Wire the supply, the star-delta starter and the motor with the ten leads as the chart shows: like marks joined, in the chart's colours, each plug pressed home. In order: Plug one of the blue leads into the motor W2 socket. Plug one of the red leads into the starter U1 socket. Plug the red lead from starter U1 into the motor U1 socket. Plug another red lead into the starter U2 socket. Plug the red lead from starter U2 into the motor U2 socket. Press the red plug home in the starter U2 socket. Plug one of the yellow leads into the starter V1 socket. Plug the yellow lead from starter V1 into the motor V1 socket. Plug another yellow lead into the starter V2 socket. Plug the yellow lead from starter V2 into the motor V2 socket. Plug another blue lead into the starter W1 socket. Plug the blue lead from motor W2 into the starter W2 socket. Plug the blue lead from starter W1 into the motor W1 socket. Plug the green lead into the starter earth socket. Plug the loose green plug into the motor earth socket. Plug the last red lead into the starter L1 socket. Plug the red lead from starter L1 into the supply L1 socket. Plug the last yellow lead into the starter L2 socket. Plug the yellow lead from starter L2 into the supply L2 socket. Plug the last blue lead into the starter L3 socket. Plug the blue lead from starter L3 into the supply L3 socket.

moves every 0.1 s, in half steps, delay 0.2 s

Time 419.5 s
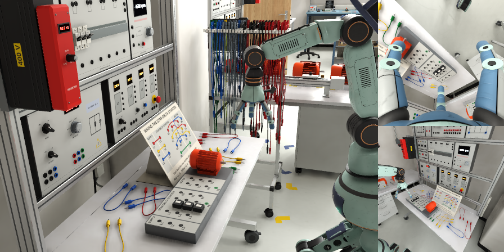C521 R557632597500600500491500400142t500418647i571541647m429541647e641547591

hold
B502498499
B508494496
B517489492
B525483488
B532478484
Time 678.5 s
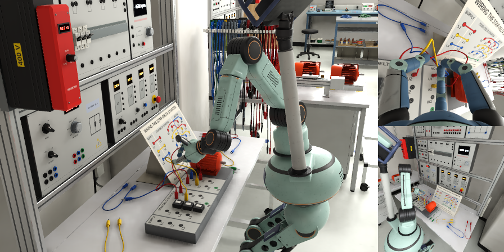C521 R487672608441554560564485576019t500466647i507504647m491505646e550565609

hold
hold
R500474506501496498500
R498450520502488494500
R486450562508470486500
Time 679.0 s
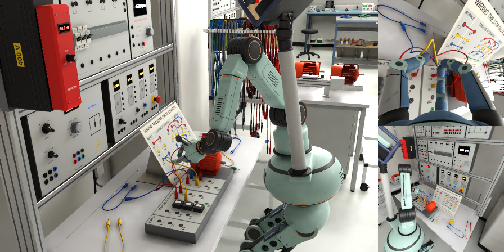C521 R487672608441554560563485576019t500466647i507504647m491505646e550565609

R469462604515454477500
R462474622519446477500
R462480627525442478500
R472490629532442476500
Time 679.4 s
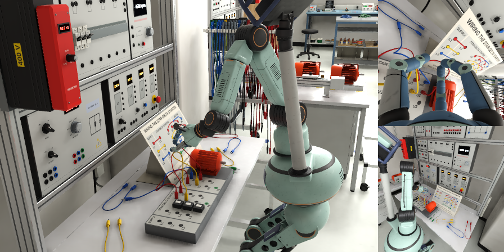C521 R480662627433558546534469589019t500466647i507504647m491505646e561554630

R486498630537444475500
R508508626538446470500
R530518622539448461500
R549526609538452457500
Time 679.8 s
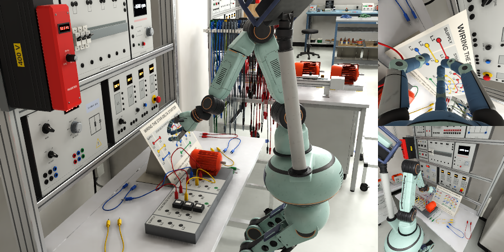C521 R476661651427561532493447584019t500466647i507504647m491505646e567551641

R563534598537454453500
R571540592534454448500
R576544589529452446500
R572550586520452447500
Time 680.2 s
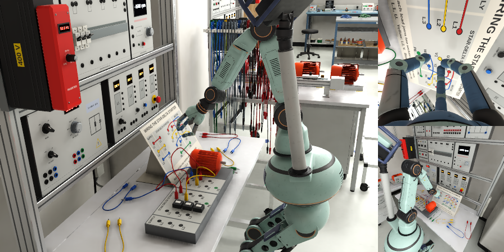C521 R488668675440575526446437555019t500466647i507504647m491505646e573549647

R570554588513452450500
R565554582505454456500
R559552574499456462500
R555552568498454466500
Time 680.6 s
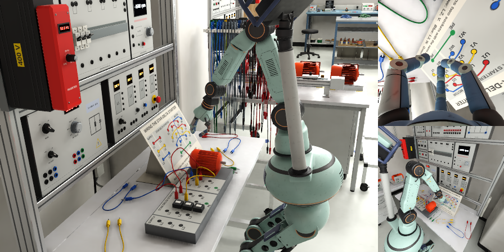C521 R504678693463591520411459520019t500466647i507504647m491505646e571551652

R554554570494448465500
R554554570492444464500
R550552565494442465500
R550554563496452472500
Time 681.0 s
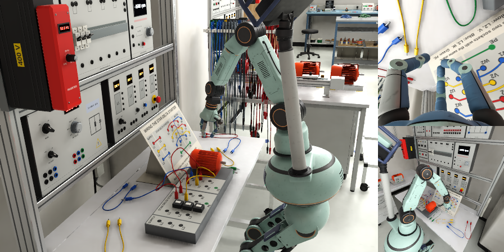C521 R518691710486599504403487479019t500466647i507504647m491505646e561559669

R553560566499474483500
R546558555500492494500
R528546533501498498500
R511530514
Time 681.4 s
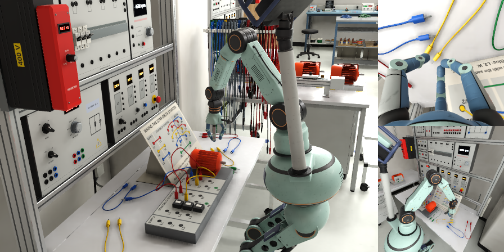C521 R529702722500600500410499457019t500466647i507504647m491505646e557567680

R501514504
hold
R500500500
hold
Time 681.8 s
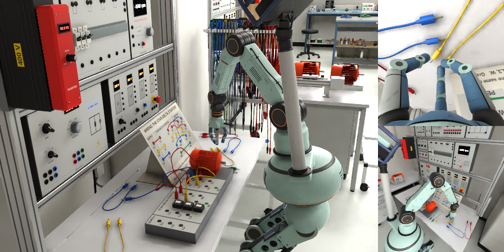C521 R531707725500600500410500457019t500466647i507504647m491505646e555571686

hold
R502522492500496500500
R506542485500494500500
R505544489500496500500
R501538496
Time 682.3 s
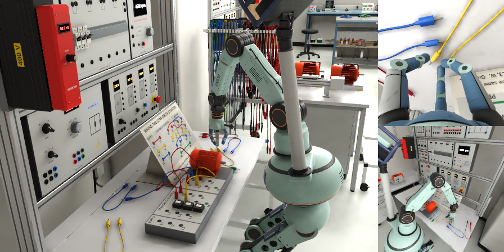C521 R532710724500600500411500455019t500466647i507504647m491505646e555572687

R500528500
R500522500
hold
Ri501500501
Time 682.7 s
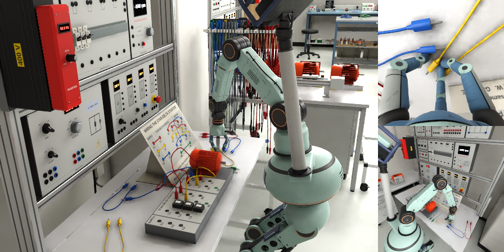C521 R532718723500600500411500454018t500466646i506504646m491505646e551577690

R500508500m500500501
Ri502500502
Rt500505500i497498500m504498500
hold
R500510500t500505500m505498500
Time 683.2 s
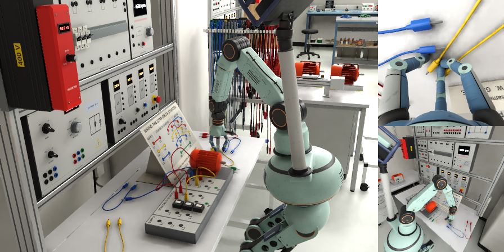C521 R532718723500600500411500454018t500466647i506503646m492504646e551577690

Rt500505500
R502512499t500505500
R502514499t500505500
R502512499t500505500i497500500
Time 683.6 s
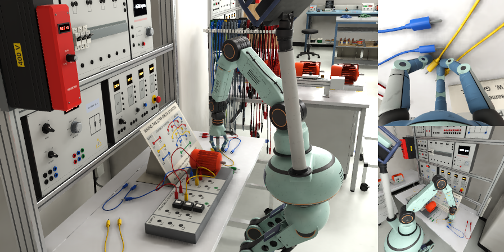C521 R532718723500600500411500454011t500473647i506502647m494503647e551577690

R502510499t500501500i497500499
R502506499t500504498i492497496m508496496
R502504499t500508496i487494492m513493492
R502500499t500510495i485493490m516492489
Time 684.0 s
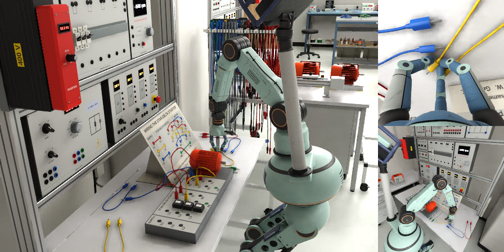C521 R532718723500600500411500454009t500476647i506502647m494503647e552577690

R502492499t500509496m515492490
R500484500i485493490
R500474500t500507498i487494492m513493492
R500470500t500506499i489496494m511495494
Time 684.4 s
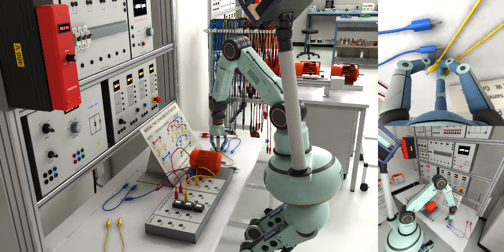C521 R532716723500600500411500454006t500478645i505501646m494502647e552576689

R500470500t500506498
R500470500
R500480500
hold
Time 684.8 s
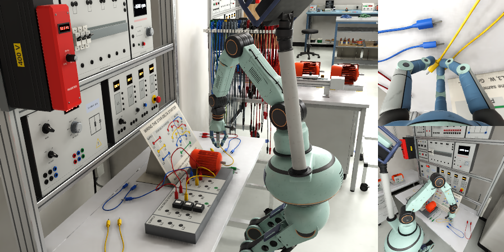C521 R532709723500600500411500454007t500478646i506501647m494503647e555572686

hold
hold
hold
R501466502500504500500t500507497i487494492m513493492
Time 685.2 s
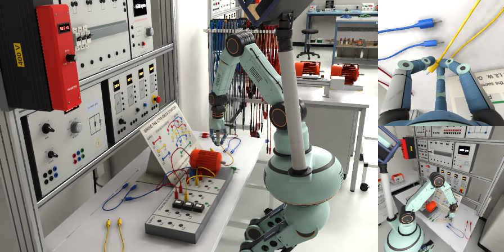C521 R532708723500600500411500454007t500478646i506501647m494503647e555571686

R502426509500508500500t500511496i483492489m517491489
R497394518500512500500t500511495m518491488
R490374528500514500500t500513494i480491486m520489486
R482362540502514501500t500514493i478489484m522488484
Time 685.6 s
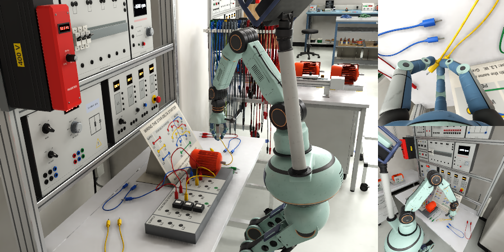C521 R532698725500600500409500458006t500479646i505501647m494502647e558567682

R477354548503516503500t500516493i477488482m524487482
R480356546507516506500
R481354544511516512500
R487354536516518515500
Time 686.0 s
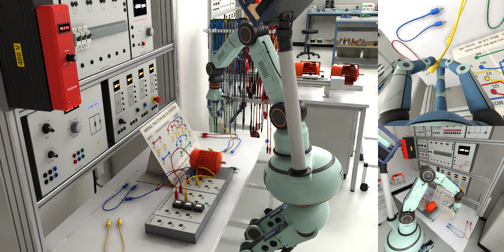C521 R528663735497600504405498470005t500479645i505501646m495502647e569556670

R496354526520518518500i476488482
R505354512519518520500
R510354501517520520500
R511354491513520519500t500513494i479490485m521489485
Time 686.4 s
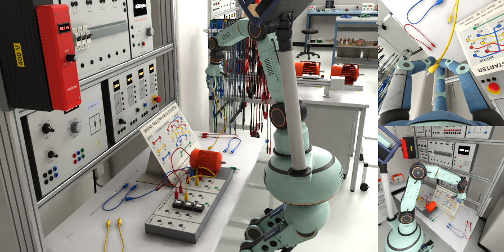C521 R526631741485597518402488482005t500479645i505501646m495502647e578549657

R506358481508520517500t500515493i477489483m523488483
R498354470502520513500t500516492i476488482m524487482
R493358460497520512500
R484364447489520507500
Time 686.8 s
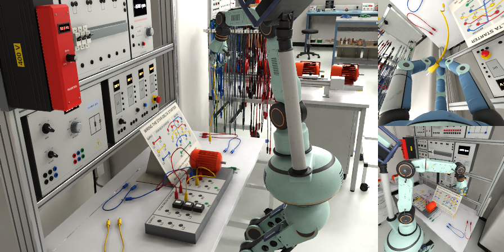C521 R527599737476593527403476497005t500479645i505501646m495502647e586546645

R480376435482518503500
R473402423480520503500
R466434413479520502500
R460464396479520502500
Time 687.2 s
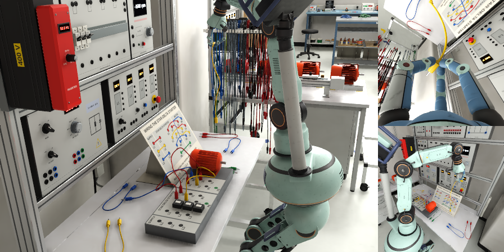C521 R524574725476594523404473512005t500480645i505501646m495502647e586546644

R455486384480520504500
R450498374481520507500
R446500367481520507500
R444502364482520511500
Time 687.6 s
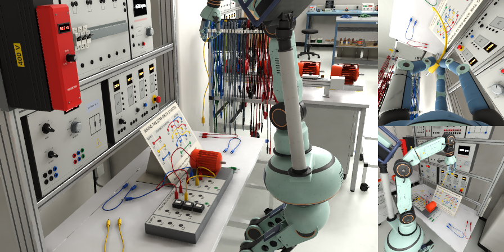C521 R515567697476596513409473533005t500480645i505501646m495502647e590545641

R441502361481520515500
R440502365481520521500
R434504370480518525500
R429504373478518525500
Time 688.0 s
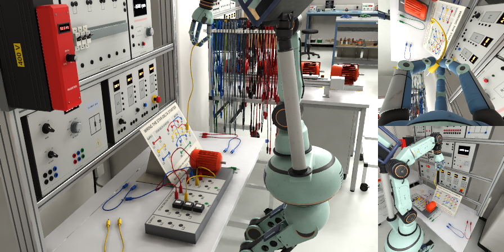C521 R503567668468594506419469550005t500480645i505501646m495502647e598545641

R422504377474516524500
R416506381472514523500
R414508383472516523500
R411514386474514517500
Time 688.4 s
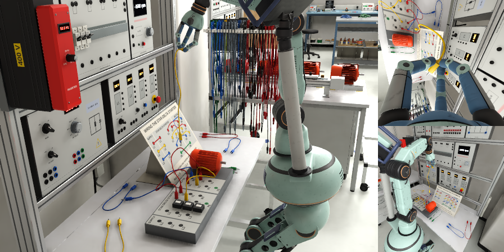C521 R489567644454589498431466564005t500480645i505501646m495502647e598545644

R411526394476512512500
R412550403477514506500
R417572413479514500500
R425596423482512497500
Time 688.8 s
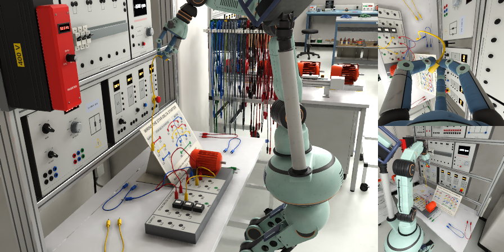C521 R468572618445582488444474579005t500480645i505501646m495502647e584546644

R433612432484512497500
R442618441486514498500
R454618451488512498500
R466618461492508500500
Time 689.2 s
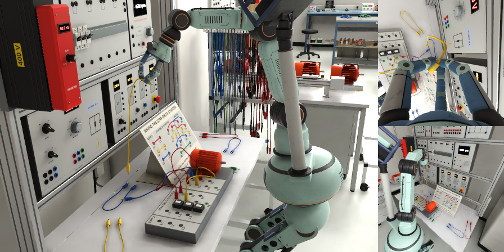C521 R455591604445582484451484586005t500480645i505501646m495502647e573549640

R473614471494504500500
R482598482496502501500
R492578491498502499500
R499552496498502499500
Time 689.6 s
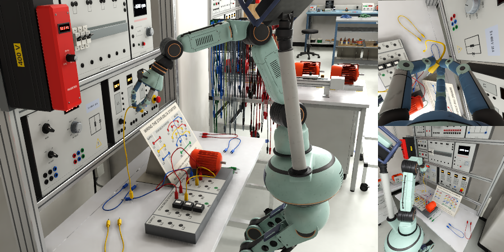C521 R448615597445582483456490589005t500480645i505501646m495502647e564552636

R501526498t500510496i482492488m518490488
hold
hold
R501502498
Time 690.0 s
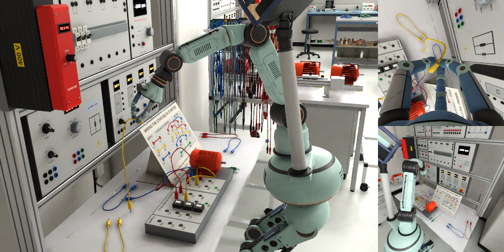C521 R448624596445582483457490590006t500479645i505501647m495503647e561554636

hold
R502502501
R508506502491502503500
R514512502481506507500
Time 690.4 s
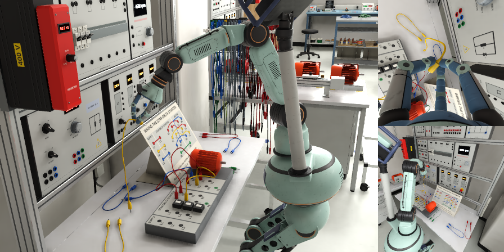C521 R448624596445582483457490590006t500479646i505501647m495503647e561554635

R530526503471514514500
R546540501464520523500
R553544503466522530500
R554544501474522530500
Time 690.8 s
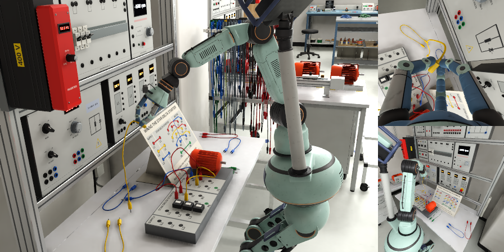C521 R452629596438573474464503593006t500479646i505501647m495502647e566551638

R557546498478526531500t500514494i479490485m521488484
R563552498480534534500t500513494i480490486m520489485
R568552497490542535500i479490485m521488484
R564548494510550530500t500515493i477489483m523487482
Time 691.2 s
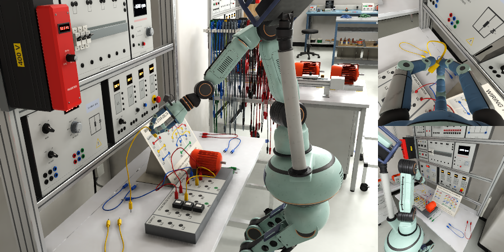C521 R466640596415548477483518597005t500479646i505501647m495502647e574549639

R561544491528552525500t500516492i476488482m524487481
R562546489545552524500
R567546486549544523500
R577550481539530518500
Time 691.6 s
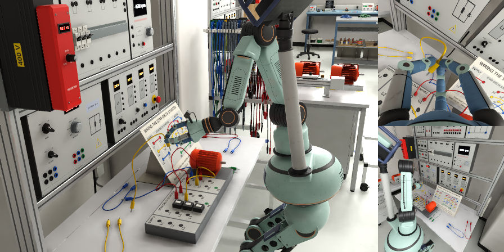C521 R478648597406532511513505599005t500480645i505501646m495502647e565552628

R581560480523516513500
R577578485510506507500
R564594488
R548608493
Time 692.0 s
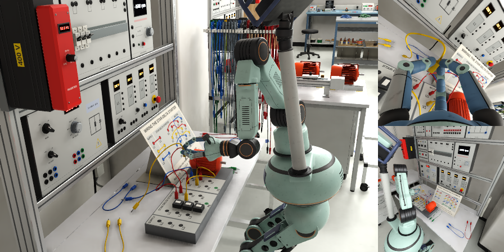C521 R497662595407514535532484593005t500480645i505501646m495502647e554569596

R527612502
R499614510t500512495i481491487m520489486
R478600517i480491486
R470568516t500514494i478489484m522488484
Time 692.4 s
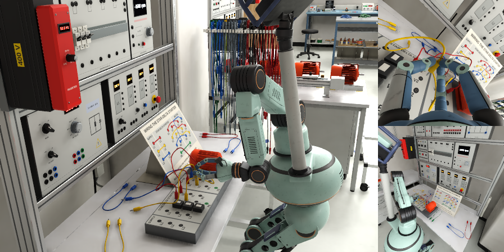C521 R503686595407513535533484593005t500480645i505501647m495502647e547592578

R473536513t500516493i476488482m524487482
R484514506m524487481
Rt500512495i481491487m520489486
R500500500t500510496i482492489m518490488
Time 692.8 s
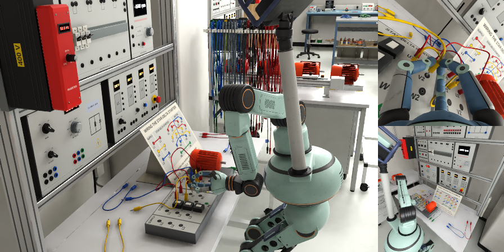C521 R498696598407514535533484593005t500480645i505501647m495502647e540602578

Ri482492488
Rt500511495
hold
R499502502
R497508510
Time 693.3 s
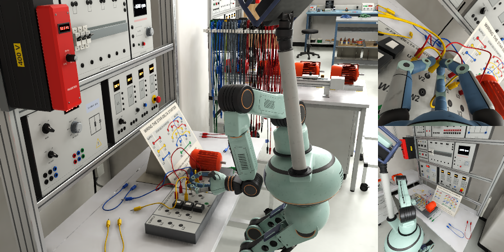C521 R498696598407514535533484593006t500479646i505501647m494503647e539602579

R494512513
R493512510
R496508505
R499506504
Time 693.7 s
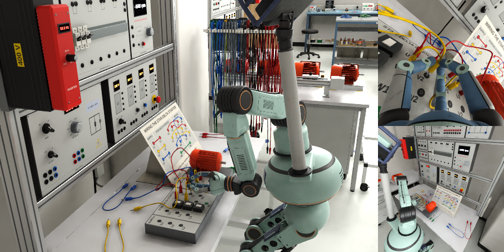C521 R497697599407514535532484593006t500479646i505501647m494503647e538604579

R499504502
R500504500
R500504500
hold
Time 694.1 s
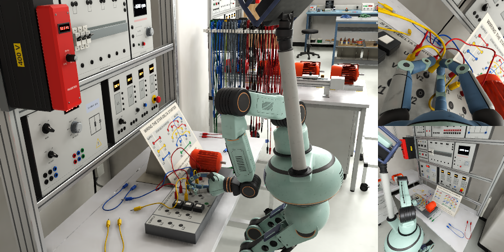C521 R497699600407514535533484593006t500479646i505501647m494503647e536605580

hold
hold
R498502501
R498504501
hold
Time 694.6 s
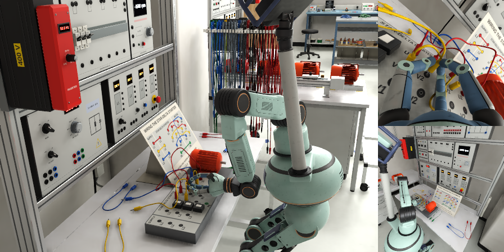C521 R497699600407514535532484593006t500479646i505501647m494503647e536606580

hold
Rt500513494i480490485m521489485
Ri480490486m520489486
hold
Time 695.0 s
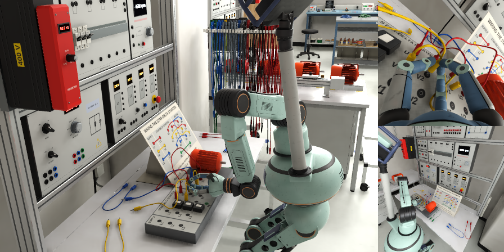C521 R496700600407514535532484593005t500479645i505501647m495503647e536606580

Rt500515493i477489483m523487482
R500502500501500498500t500522488i470484473m531483472
R500504500497500495500t500523487i469484472
R502504501498500493500t500523488m531482472
R504504501498500493500
R506506500498500491500
R507508498497500489500
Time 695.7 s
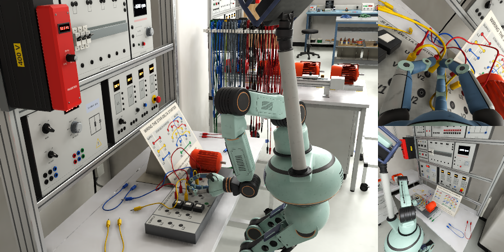C521 R496700600408517535532484593004t500480645i505501647m495503647e536604580

R507506498497500489500
R507506498497500491500
R504506499495500488500
R500504500494500484500
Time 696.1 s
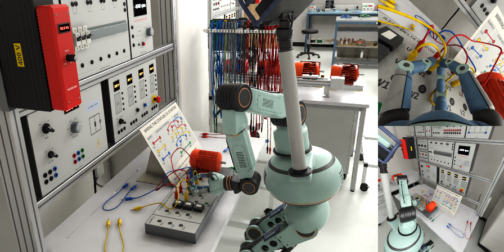C521 R498700600409523534531484594004t500480645i505501647m495502647e538601581

R499502502496500486500
R500502500497500491500
R500504500499500496500
hold
